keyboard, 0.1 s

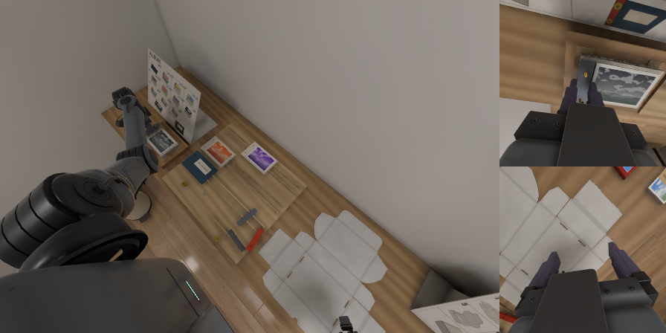R 310 736 -257, 33 94 4, 15 -2 -99, 94. L -510 783 562, 0 100 0, 71 0 -71, 23. Base. Head 47 66. Camera 867, 0 91 41, 100 0 0

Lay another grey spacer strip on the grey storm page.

L> f5 x9
